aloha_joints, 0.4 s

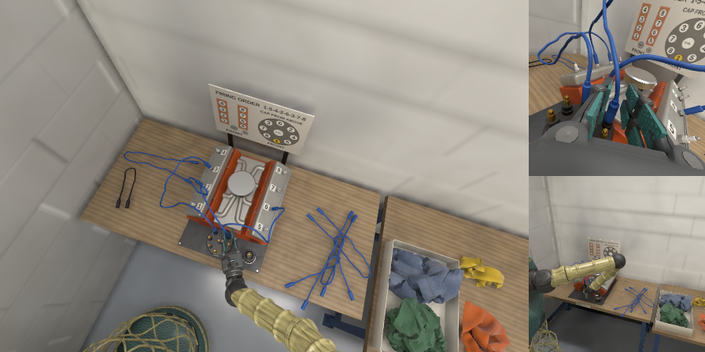R joints 112 59 15 125 -56 55 146, 661 -312 218, 90 39 -21, 39 -92 -2, 24. Torso joints 816. Base. Camera 474 -432 1303, 40 2 -91, 19 -98 6
[1.954, 1.037, 0.256, 2.180, -0.978, 0.963, 2.548, 0.22, 0.816, 0.000, 0.000, 0.000]

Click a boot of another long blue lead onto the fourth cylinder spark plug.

[2.060, 1.131, 0.158, 2.249, -1.024, 0.924, 2.509, 0.22, 0.816, 0.000, 0.000, 0.000]
